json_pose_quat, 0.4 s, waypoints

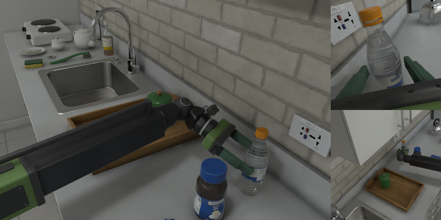R 755 616 106, 88 -31 -36, -33 -94 0, 81. Camera 662 -37 636, -21 83 -51, 97 25 1
{"arm": {"position": [0.755, 0.616, 0.106], "rotation": [0.094, 0.812, -0.138, 0.560], "gripper": 0.081}}

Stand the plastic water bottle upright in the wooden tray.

{"arm": {"position": [0.770, 0.611, 0.107], "rotation": [0.093, 0.813, -0.137, 0.558]}}
